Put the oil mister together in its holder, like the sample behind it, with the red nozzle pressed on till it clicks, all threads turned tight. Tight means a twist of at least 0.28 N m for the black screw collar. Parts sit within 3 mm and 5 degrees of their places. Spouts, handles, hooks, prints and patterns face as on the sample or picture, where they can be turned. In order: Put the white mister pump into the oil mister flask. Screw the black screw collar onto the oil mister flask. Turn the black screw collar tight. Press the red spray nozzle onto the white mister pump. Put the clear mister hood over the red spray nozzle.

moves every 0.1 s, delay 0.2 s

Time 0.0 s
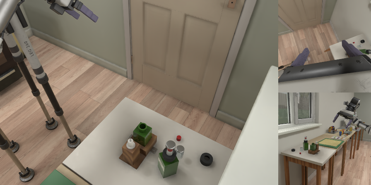C546 R454605440558577526568472432110e384605356

hold
B501502500
B504506500
B509513500
B514521500
B518528500
B521533500
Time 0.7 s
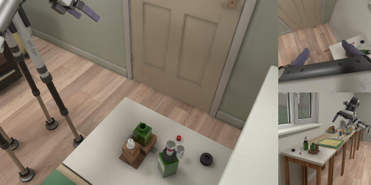C546 R458605440558577526568472432110e389605356

B524537500
B526541500
B528543499
B529544499
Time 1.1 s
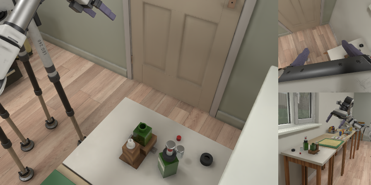C546 R473605443558577526568472432110e406605359

B529544500
B528544500
B526541500
B524538500
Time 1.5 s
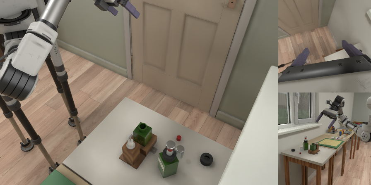C546 R494605446558577526568472432110e427605362

B521533500
B518528500
B514522500
B510515500
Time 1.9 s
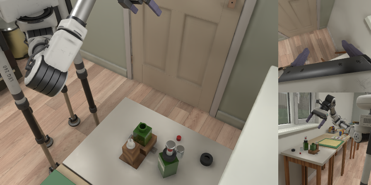C546 R510605449558577526568472432110e440605365

B505508500
hold
hold
hold
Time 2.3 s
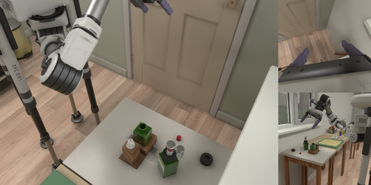C546 R518606450558577526568472432110e448605366

hold
R500501499500501500460
R498505492500503502460
R496510482501508504460
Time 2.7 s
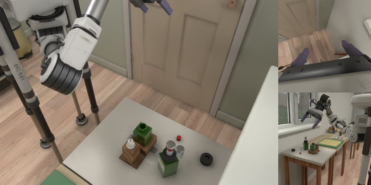C546 R518605450558577526567472432110e447605366

R494517471502518507500
R492521464502527510500
R491522461502532510460
R491521460501534509472
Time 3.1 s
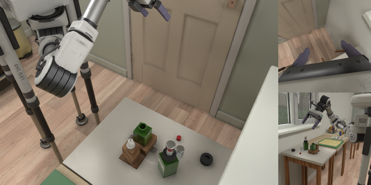C546 R516609444557580520560477424097e443605364

R491521460501535507500e476486499
R491521461500535506500e479486500
R491521461500535503500e479487501
R491520461499535500500e479486502
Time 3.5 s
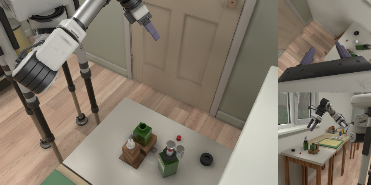C546 R512619426550587495517485403070e430599363

R490520461498535498500e480487502
R490520461498535496500e482488503
R491520461497535494500e485488504
R491519461496535492500e487489503
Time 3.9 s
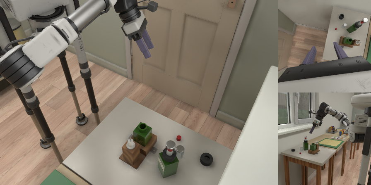C546 R508627411541586472470484406055e422594364

R491518462495534490500
R490518462495533488500
R490518462494531486500
R491518463494529485500
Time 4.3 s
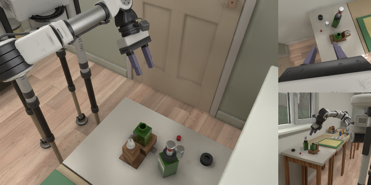C546 R504635396532580449428485432055e417590365

R492515467494524487500
R493513473496517490500
R495509482497509494500
R497506489499504497500
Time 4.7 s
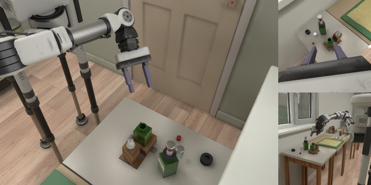C546 R500641383525571434408495461055e416589366

R499502495
R500501498
hold
hold
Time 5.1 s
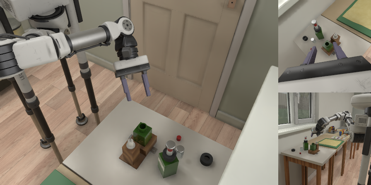C546 R499643378523568430405500469055e414591365

R498505491499500500482
R495511481498500499500
R492518468497500499500
R491521461496500498500
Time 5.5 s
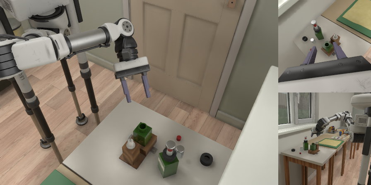C546 R498645375523567429405500469055e413591365

R490523458495500498500
R490522459495500498500
R492519466496500499500
R494514474497500499500
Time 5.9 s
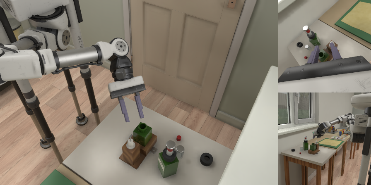C546 R494654358524562425405500469037e400597364

R496509484
R497505491
hold
R500500499
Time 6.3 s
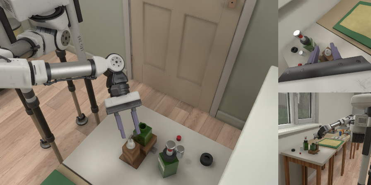C546 R492659351525559424405500469037e396600364

hold
hold
R500509500
R500518499
R500523499
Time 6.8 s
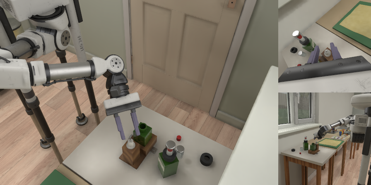C546 R492659350525559424405500469037e396600364

R500522500
R499517501
R499511500
hold
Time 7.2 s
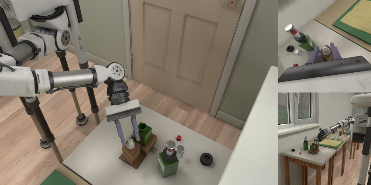C546 R492668350525559424405500469037e397606362

hold
hold
R500500500500500500474
hold
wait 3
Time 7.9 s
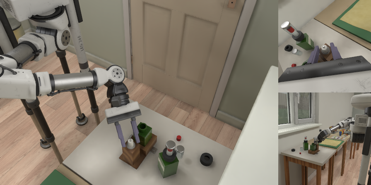C546 R491669350525559424405500469037e397607362

hold
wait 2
R500495500
R500485500e499489504
R500472500e494482506
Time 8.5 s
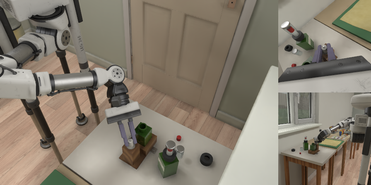C546 R491669350525559424405500469017e397606362

R500458500e491477509
R502450503e490486506
R505447506e496493503
R510456514
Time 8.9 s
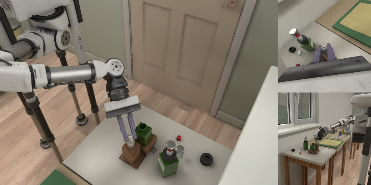C546 R491659350525560424405500469017e395601364

R517469525
R520484532
R519494529
R514500521
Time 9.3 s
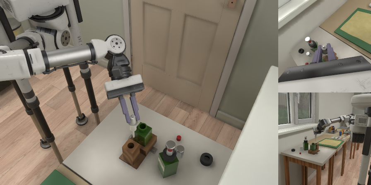C546 R495642355525560424405500469017e398597365

R509501512
R504501506
R501500502
hold
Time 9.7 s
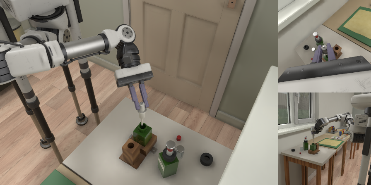C546 R502640365525559424405500469017e410594364

hold
R500510500
R500520499
R500529499
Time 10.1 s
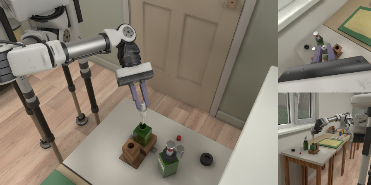C546 R502641365525559424405500469017e411595364

R500530499
R500526500
R500520500
R500517500
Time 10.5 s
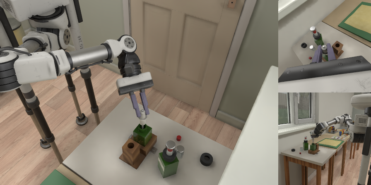C546 R502652365525559423405500469017e413599362

R500517500
R500517500
R500517500
R500513500
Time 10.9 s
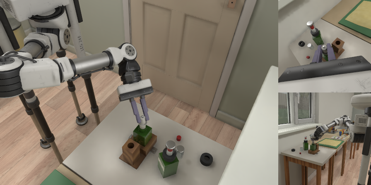C546 R502659365525559423405500469017e414603361

R500508501
R500504501
hold
hold
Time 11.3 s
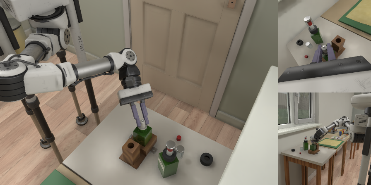C546 R502663365525559423405500469017e415605360

R500502500500500500512
hold
hold
hold
R500498500500500500532
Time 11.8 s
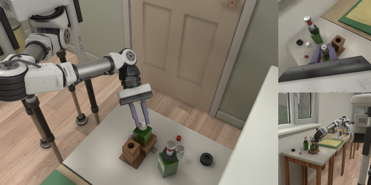C546 R502663365525559423405500469029e416605360

R500489500
R502481499500498502500
R508479498500492511500
R515484496500485520500
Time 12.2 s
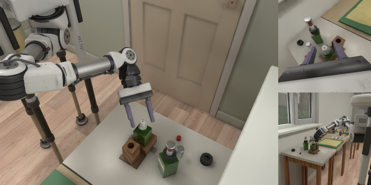C546 R502660365525559423405499468061e415603361

R520493494500480526500e509487504
R521501493500477527500e511500501
R521506494500475527500e511501500
R520508495500474527500e514498502
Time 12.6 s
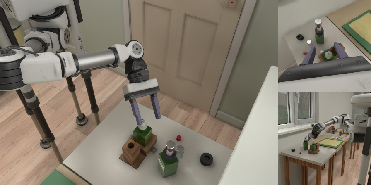C546 R509656363523568430420471447061e417598362

R519509495500473527500e512507498
R518510494500473526500e513510498
R518511494501472524500
R519510495501471524500
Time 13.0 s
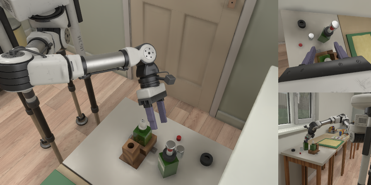C546 R515659361520575438454451426061e421598362

R519510496501470523500
R519510495501470522500
R518511495502469521500
R519510495503468520500
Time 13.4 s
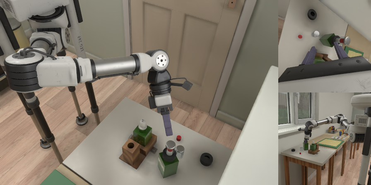C546 R524664358517584448510446416061e429599363

R518510495503468519500
R518510495503468518500
R519510496503467517500
R519510496503466516500
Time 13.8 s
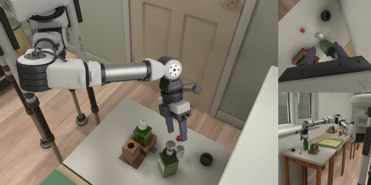C546 R531668356513590459557459429061e435601364

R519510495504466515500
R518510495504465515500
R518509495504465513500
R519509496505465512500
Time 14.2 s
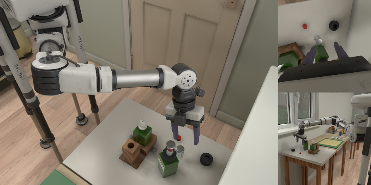C546 R538672354510595470590479462061e443605364

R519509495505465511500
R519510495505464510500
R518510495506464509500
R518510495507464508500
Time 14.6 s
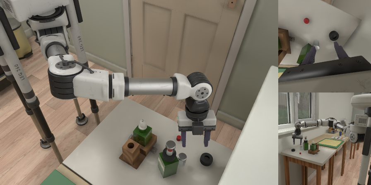C546 R546676352506598482600495508061e452611367

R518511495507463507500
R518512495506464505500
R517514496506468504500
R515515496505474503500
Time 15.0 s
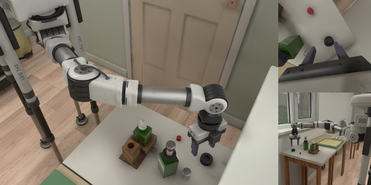C546 R553681350502600494584501555061e463618371

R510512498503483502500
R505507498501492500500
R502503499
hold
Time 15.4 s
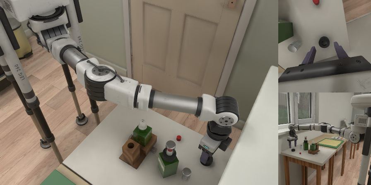C546 R557686349500600500567500574061e471623376

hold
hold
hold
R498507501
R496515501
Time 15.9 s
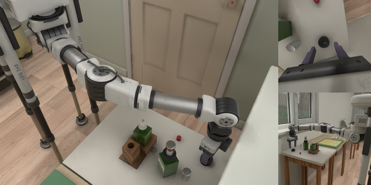C546 R557686348500600500567500574061e471623376

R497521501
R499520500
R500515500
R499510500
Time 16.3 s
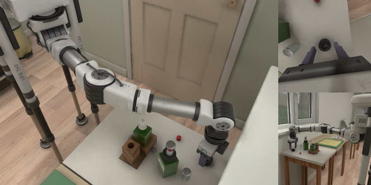C546 R556693349500600500567500574061e470626375

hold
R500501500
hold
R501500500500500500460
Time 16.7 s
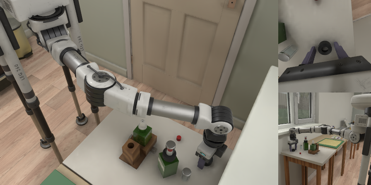C546 R556695349500600500567500574061e470627375

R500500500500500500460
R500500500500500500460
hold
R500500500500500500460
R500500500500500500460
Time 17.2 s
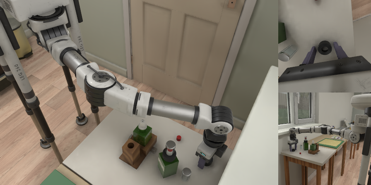C546 R556695349500600500567500574044e470627375

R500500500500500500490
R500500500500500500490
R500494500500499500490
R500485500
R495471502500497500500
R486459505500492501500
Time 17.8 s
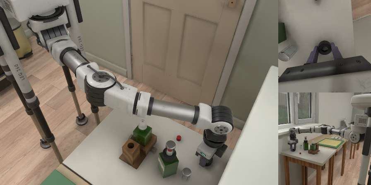C546 R556694349500600500567500575041e470626375

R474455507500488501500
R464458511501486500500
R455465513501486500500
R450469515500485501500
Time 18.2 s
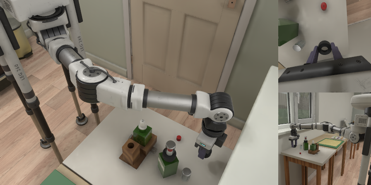C546 R551680350500600499559500580041e463619371

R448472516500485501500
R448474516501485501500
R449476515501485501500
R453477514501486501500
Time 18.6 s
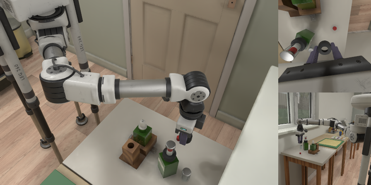C546 R531666357501600499540501592041e438608362

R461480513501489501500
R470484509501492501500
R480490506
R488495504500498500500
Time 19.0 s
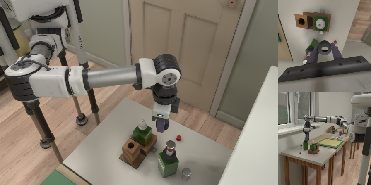C546 R513657363500600500523500597041e422604361

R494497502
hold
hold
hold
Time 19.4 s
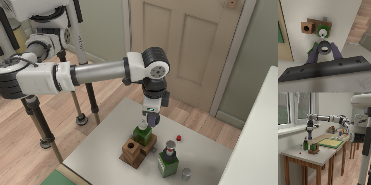C546 R509655364500600500521500598041e419603361

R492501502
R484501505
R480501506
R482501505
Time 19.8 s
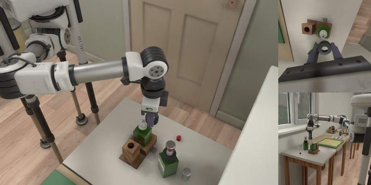C546 R506655365500600500521500598041e416603361

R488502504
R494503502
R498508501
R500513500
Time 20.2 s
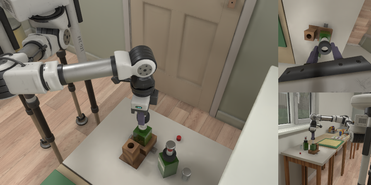C546 R501655367500600500521500598041e411603361

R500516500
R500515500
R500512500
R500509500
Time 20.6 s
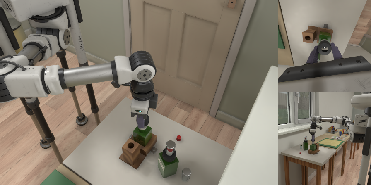C546 R501661367500600500521500598041e411606360

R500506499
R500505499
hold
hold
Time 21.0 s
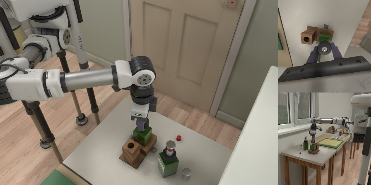C546 R501664367500600500521500598041e411608360

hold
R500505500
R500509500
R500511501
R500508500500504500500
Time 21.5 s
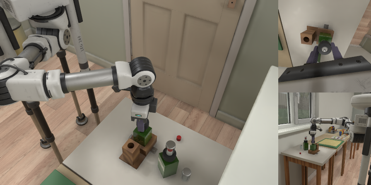C546 R501665367500600500521500598041e411609360

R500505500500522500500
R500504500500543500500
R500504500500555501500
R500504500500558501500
